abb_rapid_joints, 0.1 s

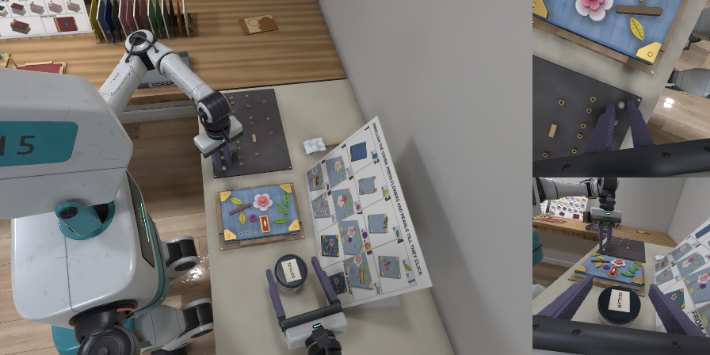R joints 81 76 -88 101 -20 60 -87, 438 -186 96, 7 95 -31, 100 -7 0, 105. L joints 103 52 -92 122 -79 93 -1, 373 198 28, 0 0 -100, -95 -32 0, 24. Torso joints 207. Base. Camera 284 -343 898, 20 45 -87, 94 -35 3
T_ROB_R: MoveAbsJ [80.7,76.5,-87.8,101.1,-20.4,60.5,-87.2], vmax, fine, tool0;
T_ROB_R: g_MoveTo 104.6;
T_ROB_L: MoveAbsJ [102.6,51.9,-91.7,121.7,-79.1,92.9,-1.1], vmax, fine, tool0;
T_ROB_L: g_MoveTo 23.7;
Set_torso [206.9];
Set_base [0.0,0.0,0.0];

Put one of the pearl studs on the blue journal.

T_ROB_L: MoveAbsJ [101.8,52.0,-92.1,122.0,-80.1,92.2,-1.0], vmax, fine, tool0;
T_ROB_L: g_MoveTo 8.7;
